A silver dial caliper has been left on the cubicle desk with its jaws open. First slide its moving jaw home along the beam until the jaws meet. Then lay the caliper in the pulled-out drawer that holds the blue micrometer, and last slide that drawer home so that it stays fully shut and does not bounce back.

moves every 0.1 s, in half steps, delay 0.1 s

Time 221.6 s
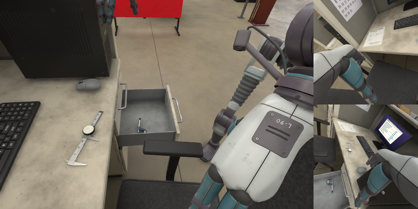C545 R469551420499600500437500423119t521486652i530630654m506630655e552513530 L528569272500600500563500578119t521513652i530370654m506370654e648568283

hold
R501510487t500503501i500497501m500496500
R502524467499498503500t500507501i500493501m500493500
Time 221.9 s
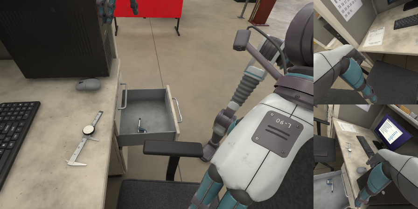C545 R469552420499600500437500423119t521487652i530629654m506629654e552513530 L529569272500600500563500578119t521513652i530370654m506370654e648568283

R501542444500494507500t500510501i500490501m500490500
R499554426501492509500t500510500i500490500m500490500
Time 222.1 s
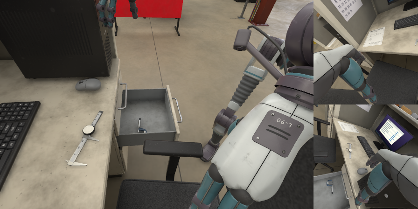C545 R469556414497600500438498422108t521494653i530621655m506623654e548513529 L529569272500600500563500578119t521513652i530370654m506370654e648568283

R500562416501492509500t500510500i500491500m500489500
R497566413499492510500t500510500i500490500m500489500
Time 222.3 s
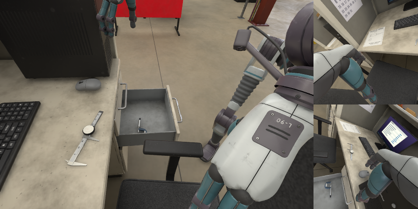C545 R468562405494600501440497420095t521500653i530615655m506616654e541512526 L529569272500600500563500578119t521513652i530370654m506370654e648568283

R494568411499492510500t500511500i500490500m500489500
R491566410501492512500t500511500i500490500m500490500
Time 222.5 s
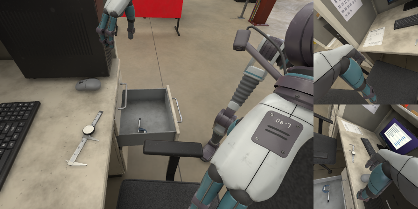C545 R468570396491600501443495418081t522507653i530608655m506609654e533512521 L529569272500600500563500578119t521513652i530370654m506370654e648568283

R488566410499492513500t500511500i500490500m500490500
R486564413498490511500t500510500i500490500m500490500
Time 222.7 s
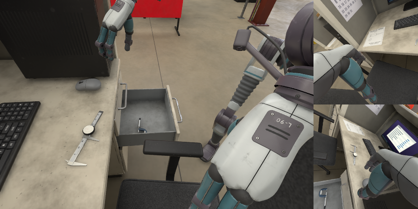C545 R466577386486599501445494416068t521514653i530602655m506602655e523510515 L529569272500600500563500578119t521513652i530370654m506370654e648568283

R485554426498492508500t500510500i500489500m500489500e417468440
R487538448498494508500t500509500i500489500m500489500e432460449
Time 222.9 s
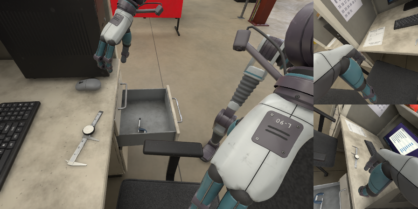C545 R464583377483599501448492415055t521520653i530595655m506595655e513506508 L528570272500600500563500578119t521513652i530370654m506370654e648568283

R490528463497496507500t500509500i500489500m500489500
R492524469498496504500t500509500i500489500m500489500
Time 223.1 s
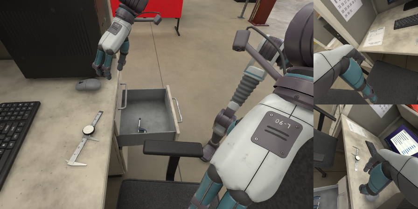C545 R463586373481598500450491414042t521526653i530588655m506588655e508502504 L528570272500600500563500578119t521513652i530370654m506370654e648568283

R488522472499496506500t500510500i500489500m500489500e476506471
R486524468t500510500i500493500m500495500e494546477
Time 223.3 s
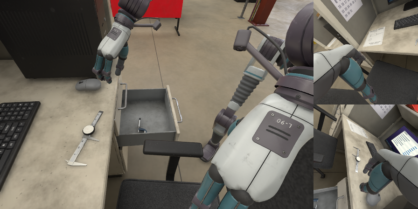C545 R462588370479598500452490413029t521531653i530581655m506581655e505502501 L529569272500600500563500578119t521513652i530370654m506370654e648568283

R485530462499496506500t500510500i500494500m500495500e512588478
R481532457499496506500t500503499i500494499m500497499e520608472
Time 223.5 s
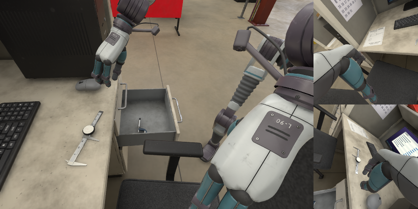C545 R460591366477597500453489413020t522538653i530577655m506578655e506511499 L529570272500600500563500578119t521513652i530370654m506370654e648568283

R483532456500496507500t500499500i500498500m500499500e521604467
R478536449500494507500t500501500m500498500e515592457
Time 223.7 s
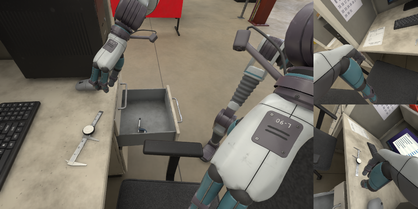C545 R458595361475597500454488412016t522538653i530574655m506577654e508522495 L529569272500600500563500578119t521513652i530370654m506370654e648568283

R471546438499492510500t500507498i500496498m500498499e507586442
R467548436499492510500t500501500i500500499m500499500e502578438
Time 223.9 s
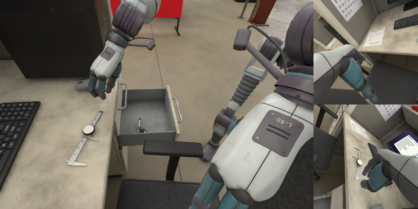C545 R455599354472596499457487410013t522540653i530573654m506575654e508531489 L529569272500600500563500578119t521513652i530370654m506370654e648568283

R471540445500494507500t500499500i500501500
R478526464499496506500t501506498i500497499m500498499
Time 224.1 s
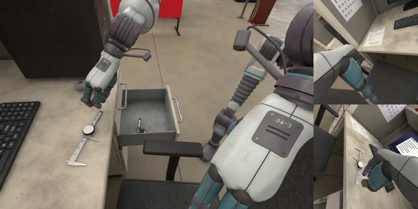C545 R452604348470595499460486409014t521541653i530574654m506575654e508538483 L528570272500600500563500578119t521513652i530370654m506370654e648568283

R489510483t501515496i500491497m500495498
Rt501514496i500491497m500495498
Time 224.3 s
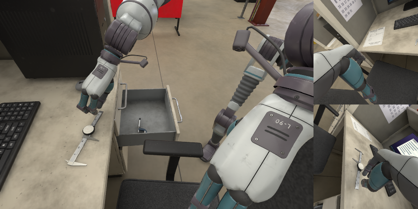C545 R451606345469595498461486409003t522548651i530569653m506573653e508540480 L528569272500600500563500578119t521513652i530370654m506370654e648568283

Rt501507498i500496499m500498499
Rt499489504i500508503m500504502
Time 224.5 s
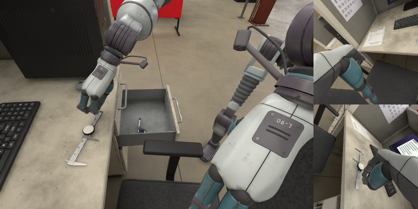C545 R451605345469595498461485409000t522552650i530567652m506571652e508540480 L529569272500600500563500578119t521513652i530370654m506370654e648568283

hold
hold
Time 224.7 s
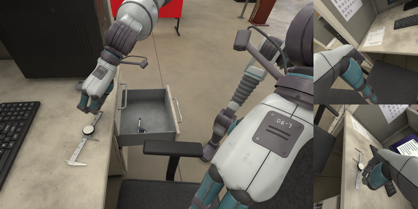C545 R451606345469595498461485409009t522544653i530573654m506574654e509540480 L529570272500600500563500578119t521513652i530370654m506370654e648568283

R499500503
hold
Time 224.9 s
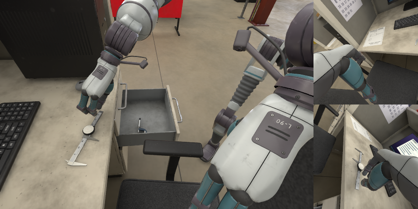C545 R451606346469595498461485409013t521541654i530575655m506575654e509540481 L529570272500600500563500578119t521513652i530370654m506370654e648568283

hold
hold
R499508496500498500500
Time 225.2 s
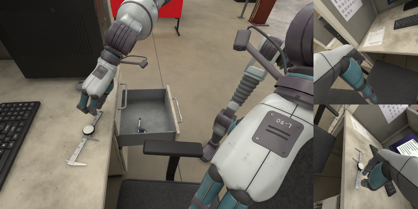C545 R451606346469595498461485409014t521541654i530575655m506575654e509540481 L529569272500600500563500578119t521513652i530370654m506370654e648568283

R500516493500496500500
R497524492
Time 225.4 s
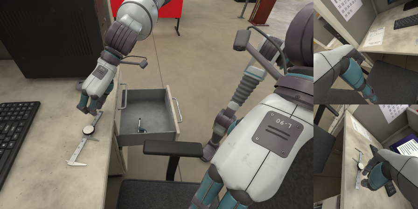C545 R451607345469595498462485409014t521541654i530575655m506575654e509541480 L529569272500600500563500578119t521513652i530370654m506370654e648568283

R494526494500498500500
R493522497
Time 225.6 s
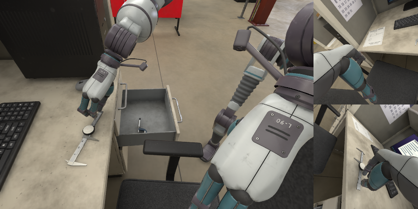C545 R450609344469595497463485408014t521541654i530575655m506575654e509542479 L529569272500600500563500578119t521513652i530370654m506370654e648568283

R493516500
hold
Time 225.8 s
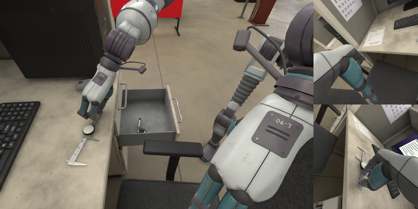C545 R449611344469595497463485408014t521541654i530575655m506575654e509543478 L528570272500600500563500578119t521513652i530370654m506370654e648568283

hold
R498504501
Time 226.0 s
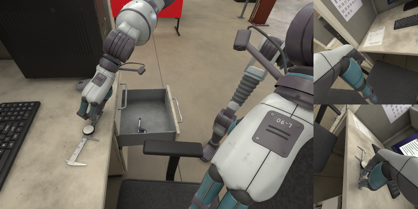C545 R449612344469595497463485408013t521541653i530575655m506575654e509543478 L529569272500600500563500578119t521513652i530370654m506370654e648568283

Rt501500500
Rt501499500i500501500m500501500
R499508496504496502500t500494500i500504500m500504500
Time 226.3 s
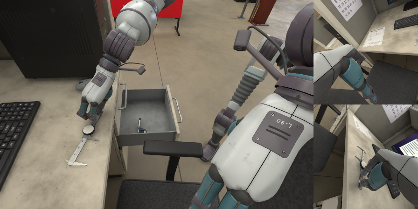C545 R449612344469595497463485408013t521542653i530575655m506575654e509543478 L529569272500600500563500578119t521513652i530370654m506370654e648568283

R499510491506494506500t500490499i500508500m500508500
R497510485508492504500t501485499i500510500m500510500
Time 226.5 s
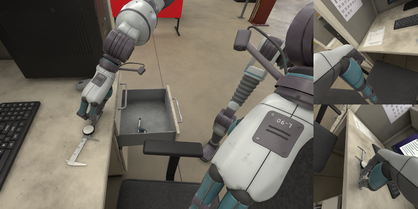C545 R449612344468595498465486407018t521539653i530577655m506578654e508543477 L529569272500600500563500578119t521513652i530370654m506370654e648568283

R498510482509490503500t501482499i500511500m500511500
R497508481508492504500t502479500i500511500m500510500
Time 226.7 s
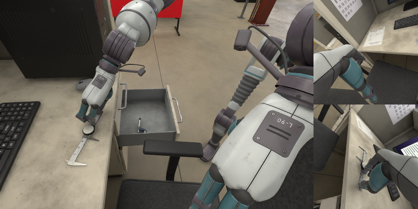C545 R449612342466594500468489406031t520533652i530583655m506585654e507543475 L529569272500600500563500578119t521513652i530370654m506370654e648568283

R498508482505494504500t502478500i500514500m500510500
R498508482504494502500t503477500i500517500m500511500
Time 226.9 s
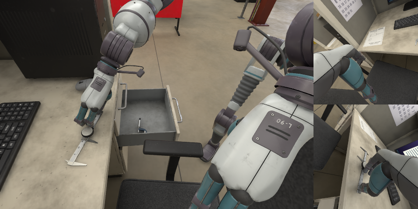C545 R448612340464593502471491405047t520523651i530590655m506591654e506544472 L529570272500600500563500578119t521513652i530370654m506370654e648568283

R495508482503494501500t503477499i500519499m500511500
R495508482503496501500t504478499i500520498m500511500
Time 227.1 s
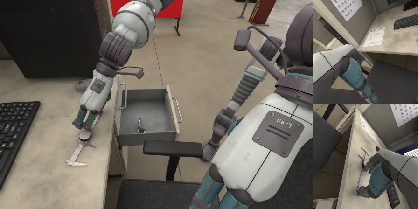C545 R448612338463593503473492404067t520511651i530599655m506598654e505544470 L529569272500600500563500578119t521513652i530370654m506370654e648568283

R496508483500496500500t505481499i500520498m500510500
R498508482498496501500t505485499i500519498m500511500
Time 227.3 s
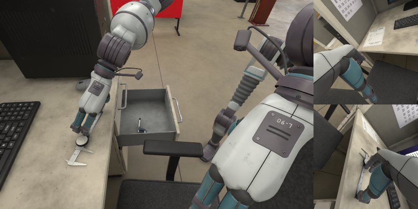C545 R448612336463593504475494403089t520498651i530611653m506605654e504544468 L529570272500600500563500578119t521513652i530370654m506370654e648568283

R497508481498496501500t505488499i500517498m500511500
R498506482t505489499i500515498m500510500
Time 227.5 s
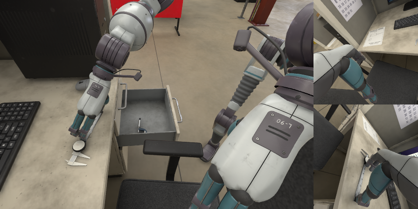C545 R447612334463593503476494403108t521489650i530622653m506612655e504545466 L529569272500600500563500578119t521513652i530370654m506370654e648568283

R497506485t505495500
R498504489t501504502i501502500m500503500
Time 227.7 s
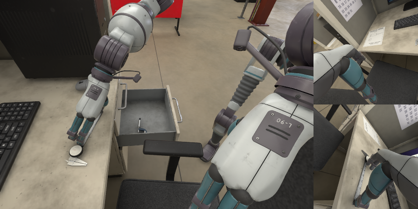C545 R447613332463593503477494403119t524483650i530631652m506619655e504546465 L529570272500600500563500578119t521513652i530370654m506370654e648568283

R498500497t500507503i501499501
R499494503t499509503i501497501
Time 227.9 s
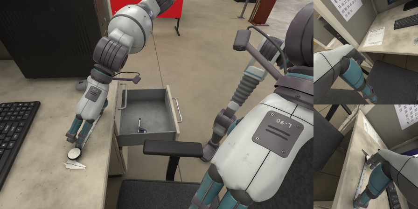C545 R447613331463593503477494403119t524484650i530631652m506620655e503546464 L529569272500600500563500578119t521513652i530370654m506370654e648568283

R500484507t499510503i500495502
R499474503497508499500t499512502i499491502m500498500
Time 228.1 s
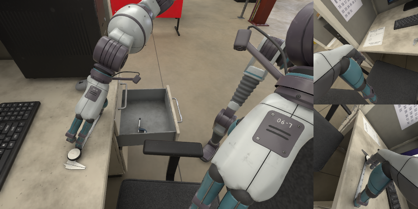C545 R447612332463593503477494403115t523489652i530629653m506620655e503545465 L529569272500600500563500578119t521513652i530370654m506370654e648568283

R499466498496518498500t499514502i499488503m500496500
R501476497496514498500t499516502i499488502m500495500
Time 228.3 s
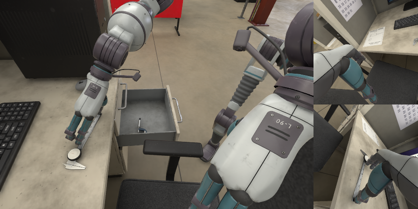C545 R447609332464593503473493404104t522497654i530623655m506619655e504546465 L528569272500600500563500578119t521513652i530370654m506370654e648568283

Rt499496499i500500499m500502500
Rm500504500
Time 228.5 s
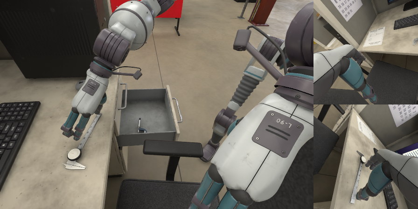C545 R447606332465593504469492405089t522506655i529615656m506616655e504546465 L529569272500600500563500578119t521513652i530370654m506370654e648568283

hold
hold
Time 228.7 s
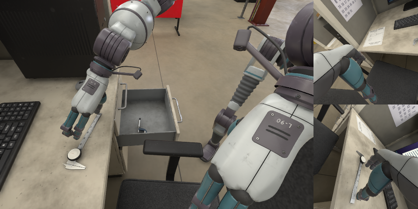C545 R447607332465593504469492405102t521497654i530620654m506620655e504546465 L528569272500600500563500578119t521513652i530370654m506370654e648568283

hold
R501500497
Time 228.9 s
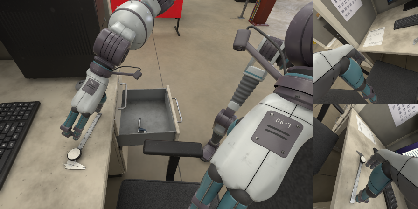C545 R447607332464593504469492405105t521496653i530621654m506621655e504546465 L529569272500600500563500578119t521513652i530370654m506370654e648568283

R502500496
hold
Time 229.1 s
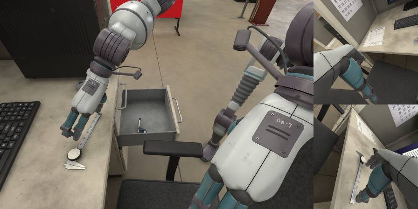C545 R447606331464593504469492405105t521496653i530621654m506621655e504546465 L529569272500600500563500578119t521513652i530370654m506370654e648568283

hold
hold
R498500489498516497500t500504500i500495500m500497500
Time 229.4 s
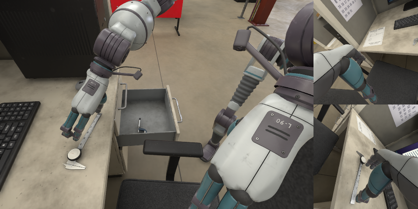C545 R447606331464593504469492405105t521495653i530621654m506621655e504546465 L529569272500600500563500578119t521513652i530370654m506370654e648568283

R495500474493532493500t500507500i500492500m500493500
R493498461491550489500t500510500i500490500m500490500
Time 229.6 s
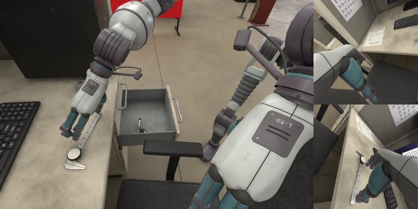C545 R447606330467594505462491408100t521498653i530617654m506619655e506551461 L529569272500600500563500578119t521513652i530370654m506370654e648568283

R491496453488562489500t500510500i500490500m500490500
R490496449488570489500t500511500i500489500m500490500e542574393
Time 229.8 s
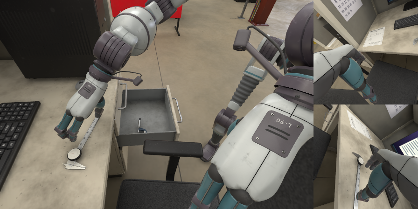C545 R446606326472596507444490418087t521504653i530611654m506612655e511560452 L528569272500600500563500578119t521513652i530370654m506370654e648568283

R487500448488572489500t500511500i500494500m500489500e541564384
R487500448485572488500t500503500i500494500m500495500e541554377
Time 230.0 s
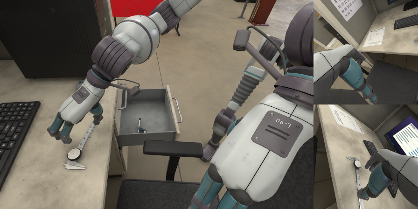C545 R445606320479597508424490435073t521511653i530604654m506605655e515566440 L528569272500600500563500578119t521513652i530370654m506370654e648568283

R491506451485572488500t500503500i500496500m500495500e541544374
R490506452488572489500t500498500i500499500m500499500e536532373
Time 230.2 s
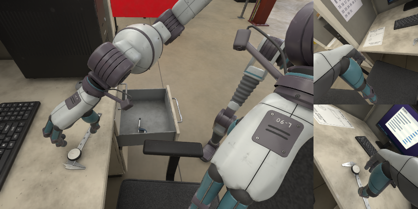C545 R444606315487599507410491458067t521514653i529601654m506601655e519571427 L529570272500600500563500578119t521513652i530370654m506370654e648568283

R490510456488570489500t500507499i500496500m500497499e532520375
R494520466489560491500t500501500i500499500m500499500e529512399
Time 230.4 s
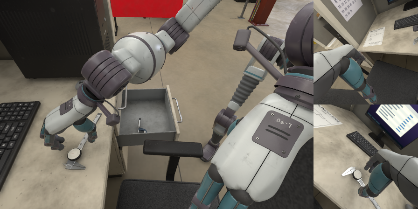C545 R444607310494600505402494483066t522514653i529600654m506600655e522574414 L529570272500600500563500578119t521513652i530370654m506370654e648568283

R494526477493548493500t500501500
R497530488495532496500t500499500
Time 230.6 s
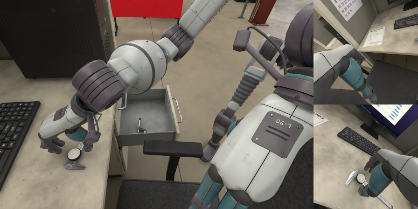C545 R443609306498600501400498504062t521517653i529598654m506599654e525574406 L529569272500600500563500578119t521513652i530370654m506370654e648568283

R499524496497518499500t500501500
R500514500500508500500
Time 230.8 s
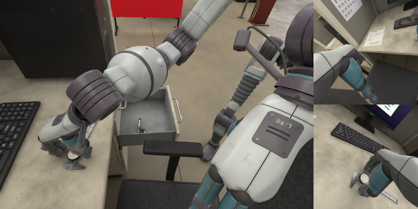C545 R443612305500600500401500514062t522516653i529599654m506599655e527575403 L529570272500600500563500578119t521513652i530370654m506370654e648568283

hold
hold
